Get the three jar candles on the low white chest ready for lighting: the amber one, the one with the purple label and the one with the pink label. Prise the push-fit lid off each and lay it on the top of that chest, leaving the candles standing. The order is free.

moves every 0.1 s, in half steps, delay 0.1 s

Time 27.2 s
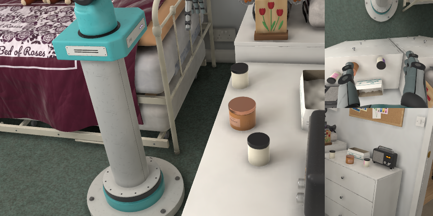C535 R505645580500600500532500595106t500436622i519562623m500562623r481562623

hold
R505506499t500503500i500496500m500496500r500496500
R516514496t500507500i500493500m500493500r500493500
R531524491497500501500t500510500i500490500m500490500r500490500
R542532488495500501500t500510499i500490499m500490499r500490499
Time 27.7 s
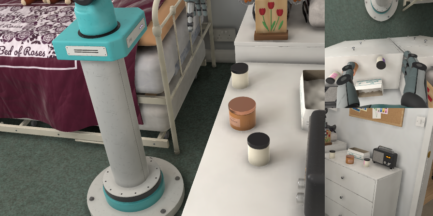C535 R509648579499600500532501595097t500443622i519555624m500555624r481555624

R556544485495500501500t500505500i500501500m500501500r500501500
R568554480495500501500t500509502i500497501m500497501r500497501
R576562478492500502500t500496500i500498500m500498500r500498500
R578566479492500502500t500499499
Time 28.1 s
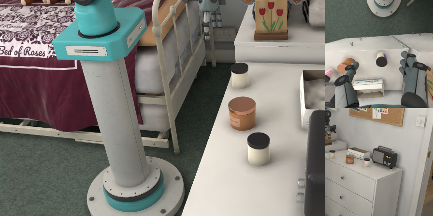C535 R520657576498600496532505595088t500449623i519552624m500552624r481552624

R572568480492500502500t500501498i500497499m500497499r500497499
R562570481493500500500t500504499
R549564485493498500500t500509501i500496500m500496500r500496500
R535556488t500521501i500489501m500489501r500489501
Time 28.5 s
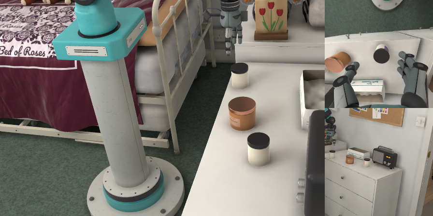C535 R535672572496599490532510594083t500450622i519547623m500547623r481547623

R523544493496500500500t500499500i500500501m500500501r500500501
R514530497t500495499i500503500m500503500r500503500
R508516498
Ri500503499m500503499r500503499
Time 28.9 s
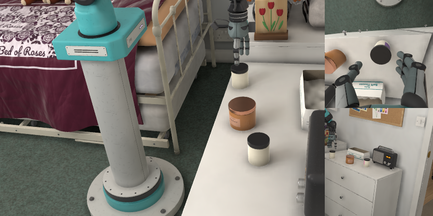C535 R540681570496599488531513594077t500454623i519545624m500545624r481545624

hold
hold
R497512501
R496524502
R495532501
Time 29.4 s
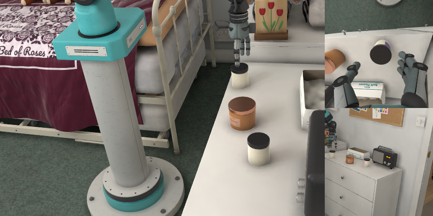C535 R540682570496599488531513594081t500451622i519548623m500548623r481548623

R497534501t500503500i500498500m500498500r500498500
R498530499t500506500i500495500m500495500r500495500
R500524500t500509500i500492500m500492500r500492500
R500516500t500510500i500490500m500490500r500490500
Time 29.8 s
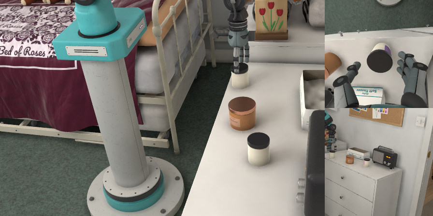C535 R539689570496599488531513594078t500453622i519546623m500546623r481546623

R500510500t500508500i500489500m500489500r500489500
Rt500506500i500488500m500488500r500488500
R500502500t500505500i500489500m500489500r500489500
Rt500506500i500495500m500501500r500495500
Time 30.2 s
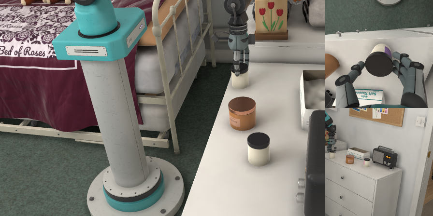C535 R539691570496599488531513594056t500462622i519532623m500533623r481532623

Rt500496500i500499500m500499500r500499500
Rt500509499i500495499m500492499r500495499
Rt500522495i500488497m500484497r500488497
Rt500533490i500484496m500480496r500483496
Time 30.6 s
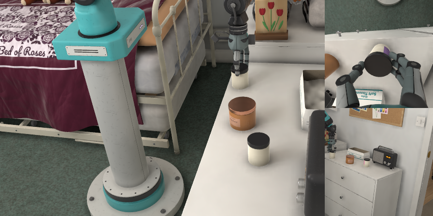C535 R539692570496599488531513594053t500464622i519527623m500532623r481528623

Rt500531491
Rt500534489i500481496m500476495r500481496
Rr500481495
Rt500533489
Ri500483495m500477495r500482495
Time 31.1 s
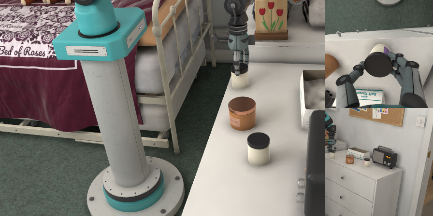C535 R539692570496599488531513594051t500465621i519525623m500531623r481526623

Rt500532490m500478495
hold
Rt500530491i500484496r500483496
R500500500499500502500m500479496
R500500500497500501500r500484496
R500500500497500501500i500485496
R500502500496500502500
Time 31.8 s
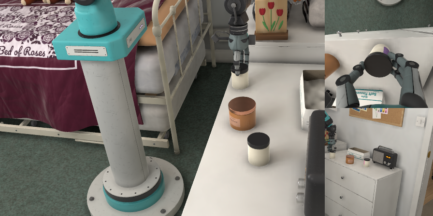C535 R539692570496599487531514594051t500465621i519525623m500531623r481526623

hold
R500502500497500501500
R498504499496500500500
hold
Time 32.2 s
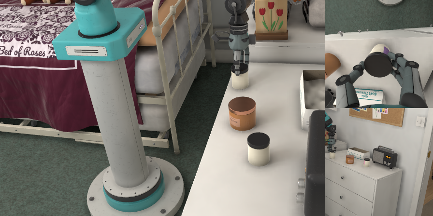C535 R539692570495599485531516594051t500465621i519525623m500531623r481526623

R498504499497500501500
hold
R500504500499500502500
Rt500520494i500488498m500484497r500487498
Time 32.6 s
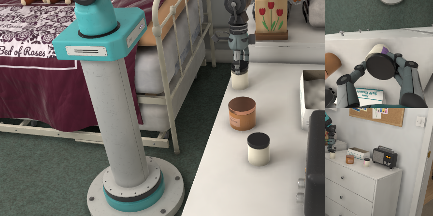C535 R539692570495598483531518593033t500476620i519518621m500523622r481518621

Rt500508499i500493500m500488499r500492500
R498504499t500502501i500498501m500492500r500497501
R498504499t500496503i500504502m500498501r500502502
R498502499t500492502i500506502m500501501r500505502
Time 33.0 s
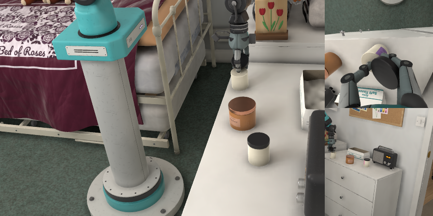C535 R539691570494598483531518593022t500480619i519511621m500517622r481512621

R498498499
R500492500
R502486501503500499500
R499482502505500499500
